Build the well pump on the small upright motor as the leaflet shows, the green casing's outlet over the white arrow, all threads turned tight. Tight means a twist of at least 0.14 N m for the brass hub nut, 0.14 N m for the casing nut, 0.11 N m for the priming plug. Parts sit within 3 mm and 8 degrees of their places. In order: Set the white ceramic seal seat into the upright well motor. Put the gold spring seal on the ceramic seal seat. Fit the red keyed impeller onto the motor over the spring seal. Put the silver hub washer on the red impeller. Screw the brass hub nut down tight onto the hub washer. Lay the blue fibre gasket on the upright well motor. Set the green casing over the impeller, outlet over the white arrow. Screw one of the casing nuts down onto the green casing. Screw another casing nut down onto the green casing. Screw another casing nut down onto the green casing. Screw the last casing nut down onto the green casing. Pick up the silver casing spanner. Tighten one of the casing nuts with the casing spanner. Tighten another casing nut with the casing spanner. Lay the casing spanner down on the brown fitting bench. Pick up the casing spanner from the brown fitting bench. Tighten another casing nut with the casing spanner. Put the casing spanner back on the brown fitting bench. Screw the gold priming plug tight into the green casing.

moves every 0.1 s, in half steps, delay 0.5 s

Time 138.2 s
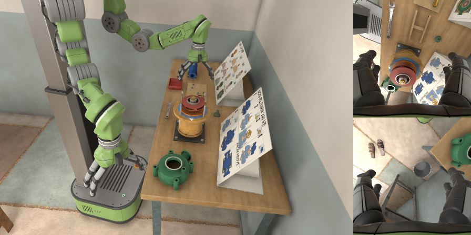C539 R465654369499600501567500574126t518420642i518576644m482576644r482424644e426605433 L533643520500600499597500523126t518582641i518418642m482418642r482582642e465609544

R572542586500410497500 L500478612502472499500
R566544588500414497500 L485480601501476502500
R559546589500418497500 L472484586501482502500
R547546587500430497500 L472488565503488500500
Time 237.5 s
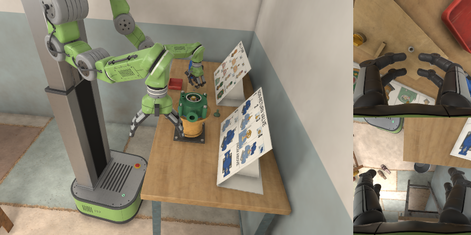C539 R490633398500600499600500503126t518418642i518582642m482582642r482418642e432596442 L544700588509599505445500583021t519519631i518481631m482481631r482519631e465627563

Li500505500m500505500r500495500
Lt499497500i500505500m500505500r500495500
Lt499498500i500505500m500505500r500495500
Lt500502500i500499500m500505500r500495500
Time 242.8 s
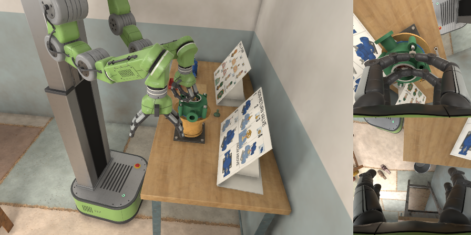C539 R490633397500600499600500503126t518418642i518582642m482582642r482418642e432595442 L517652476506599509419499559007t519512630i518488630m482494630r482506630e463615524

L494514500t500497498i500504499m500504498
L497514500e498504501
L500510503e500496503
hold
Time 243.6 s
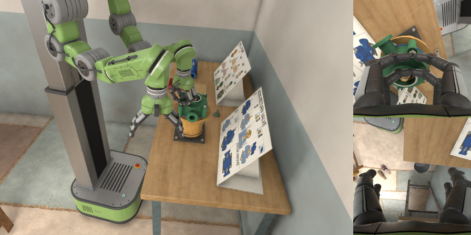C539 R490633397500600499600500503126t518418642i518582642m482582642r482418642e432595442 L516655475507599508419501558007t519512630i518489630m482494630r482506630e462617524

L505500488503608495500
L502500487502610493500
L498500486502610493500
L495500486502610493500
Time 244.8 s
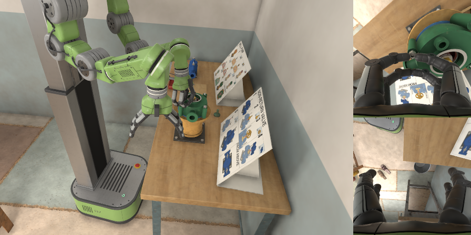C539 R490633397500600499600500503126t518418642i518582642m482582642r482418642e432595442 L516655467512598487575500566007t519512630i518489630m482494630r482506630e459618529

L482500510500608500500
L485500513502610499500
L488500516502610499500
L490500519500610500500
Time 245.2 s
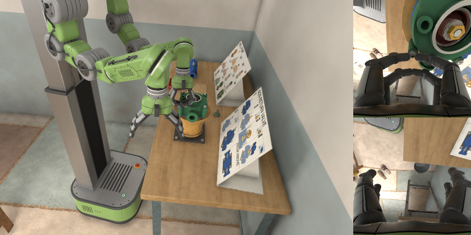C539 R490633397500600499600500503126t518418642i518582642m482582642r482418642e432595442 L512655466498598482599500488007t519512630i518489630m482494630r482506630e460615529

L493500519500610500500
L496500520500610500500
L501500520500610500500
L503500519500610500500
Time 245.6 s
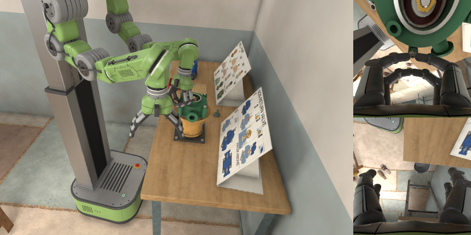C539 R490633397500600499600500503126t518418642i518582642m482582642r482418642e432595442 L509655469487599490559500419007t519512630i518489630m482494630r482506630e463609528

L507500518500610500500
L509500516500610500500
L512500514502610499500
L512500511502600499500
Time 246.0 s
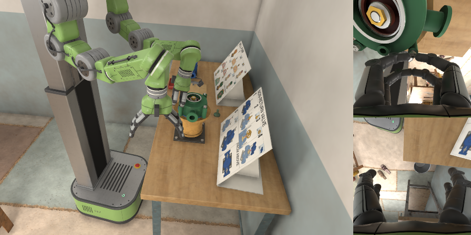C539 R490633397500600499600500503126t518418642i518582642m482582642r482418642e432595442 L508655472483599503480500402007t519512630i518489630m482494630r482506630e464601525

L508500506500562500500
L501500504500522500500
hold
hold
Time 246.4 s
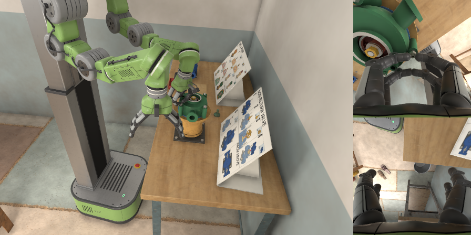C539 R490633397500600499600500503126t518418642i518582642m482582642r482418642e432595442 L511655476492599515414500450007t519512630i518489630m482494630r482506630e463595523

L498502501t500498499i500502499m500502499r500498499
L497502500500492500500t500501500i500501500m500501500r500499500
L493498498500452500500i500499500m500499500r500501500
L488494495498408501500t500502500i500498500m500498500r500502500
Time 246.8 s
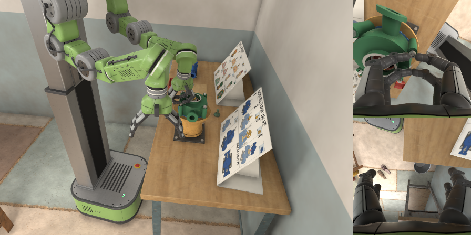C539 R490633397500600499600500503126t518418642i518582642m482582642r482418642e432595442 L512655476496599517403501476007t519512630i518489630m482494630r482506630e463594523

Re502502499 L486494491498388501500t500503500i500497500m500497499r500503499e511506501
L488496489500384500500t500504500i500496500m500495500r500505500
L491496489501384502500t500502500m500492500r500507500
L494498490498386501500r500506501
L498498489498386501500
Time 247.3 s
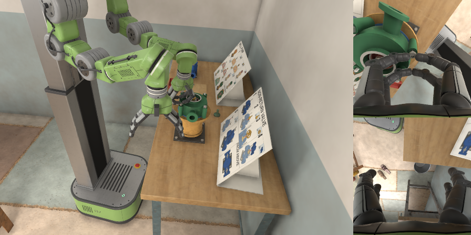C539 R490633397500600499600500503126t518418642i518582642m482582642r482418642e432595442 L511655476492599515412501452009t519513630i518488630m482493631r482507630e464595523

L501498489498386501500
L505498488498384501500
L506500489498384501500t500500501
L509500492498386501500
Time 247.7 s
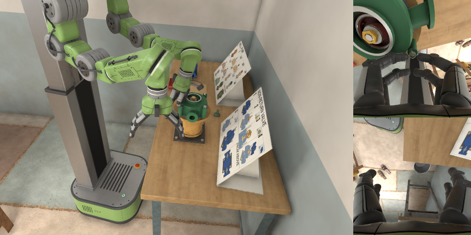C539 R490633397500600499600500503126t518418642i518582642m482582642r482418642e432596442 L509655472483598504480500402016t519517630i518484630m482487630r482513630e465600525

L510498494497386503500
L513498497497384500500
L514498501497384500500
L512500505497384500500
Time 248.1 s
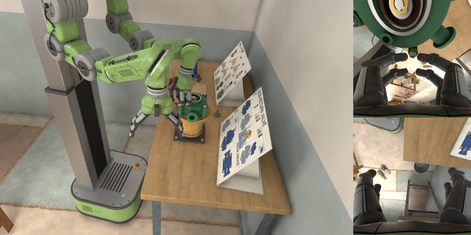C539 R490633397500600499600500503126t518418642i518582642m482582642r482418642e432596442 L510655469486598488562500422016t519516630i518484630m482484630r482515631e463609528

L512500508497384500500
L512498511500386500500
L511498512498386501500
L506500513499386498500
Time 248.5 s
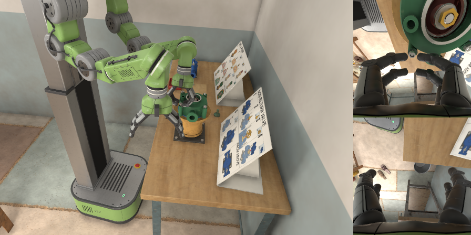C539 R490633397500600499600500503126t518418642i518582642m482582642r482418642e432595442 L513655467500598480600499497016t519517631i518484630m482484630r482516631e459616531

L503498516499386498500
L500500518499384498500
L497502518500384500500t500497500i500503500m500502500r500497500
L495504515500386500500t500494500i500505500m500505500r500495500
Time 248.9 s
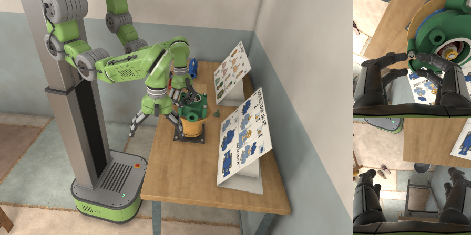C539 R490633397500600499600500503126t518418642i518582642m482582642r482418642e432596442 L516654469516598486567500575016t519517631i518484630m482484630r482516631e457619530

L493506514500394500500r500495500
L494504508502434499500t500496500i500502500m500505500r500496500
L497502505500486500500t500499498i500504498m500503498r500496498
L502502499500546500500t500498498m500503498
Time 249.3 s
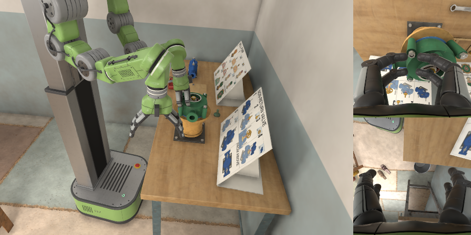C539 R490633397500600499600500503126t518418642i518582642m482582642r482418642e432596442 L517655472522597503485500599016t519516631i518484630m482484630r482515631e458619526

L503502492500592500500t500497498i500506498m500503498r500496498
L501502489500612500500i500506498
L499502487500618500500
L497502487502618499500
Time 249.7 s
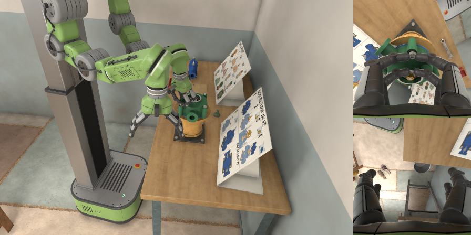C539 R490633397500600499600500503126t518418642i518582642m482582642r482418642e432596442 L516656475517597516431500572008t519512631i518488630m482489630r482510631e460617523

L494502490500618497500
L489502491499618498500
L488502492500618500500
L485502495500618500500
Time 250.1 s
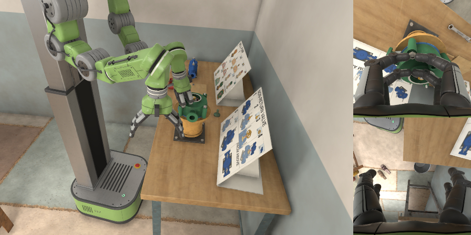C539 R490633397500600499600500503126t518418642i518582642m482582642r482418642e432595442 L518656472522597502490500599008t519512630i518488630m482492628r482507629e457620528

L485502498499618498500
L483502502499618498500
L483502505500618500500
L484502509500618500500
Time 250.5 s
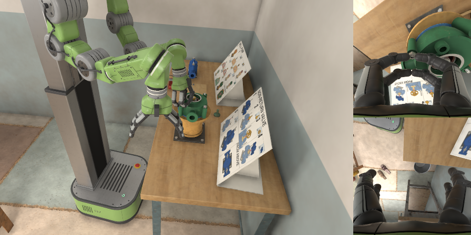C539 R490633397500600499600500503126t518418642i518582642m482582642r482418642e432596442 L516656468517597484570500572008t519512630i518488630m482492628r482506629e457620531

L485502510500618500500
L488502513500618500500
L490502516498618501500
L493502517498618501500
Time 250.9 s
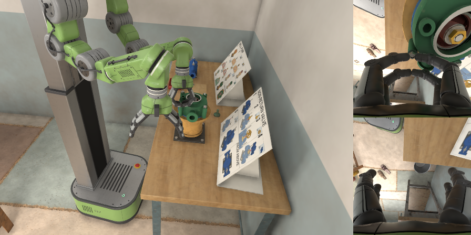C539 R490633397500600499600500503126t518418642i518582642m482582642r482418642e432596442 L513656467499597478600499493008t519512630i518488630m482492628r482506629e460617531

L496502520500618500500
L499502520500618500500
L503502519500618500500
L505502517500618500500
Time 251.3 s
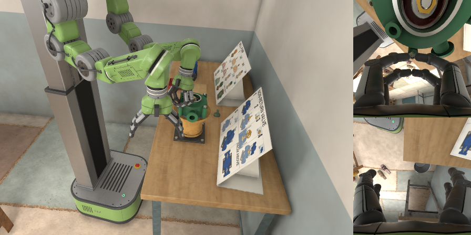C539 R490633397500600499600500503126t518418642i518582642m482582642r482418642e432596442 L509656469482598487559500419008t519512630i518488630m482492628r482506629e465609527

L508502515500618500500
L511502512500618500500
L512502511501610502500
L507502508501570502500
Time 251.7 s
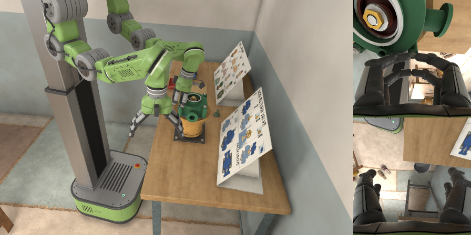C539 R490633397500600499600500503126t518418642i518582642m482582642r482418642e432596442 L509656473479598506475500403008t519512630i518488630m482492628r482506629e467599523

hold
hold
hold
Lt500498500i500503499
